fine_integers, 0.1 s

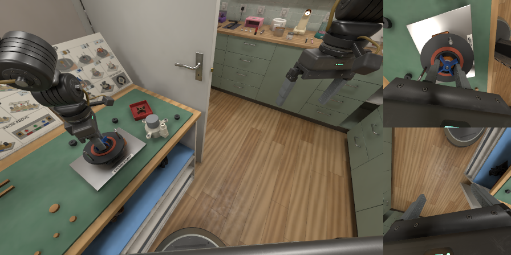R 425 -318 1125, 0 0 -100, 0 100 0, 110. L 443 291 959, 0 0 -100, -89 -45 0, 36. Camera 129 -4 1361, 67 -4 -74, -6 -100 0
42476,-31814,112482,-5,-31410,-1,11000,44250,29088,95854,-26721,16497,-36,3558

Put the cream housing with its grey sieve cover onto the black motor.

42462,-31839,112486,-2,-31412,-3,11000,44749,28570,98959,-26357,17076,-38,3558
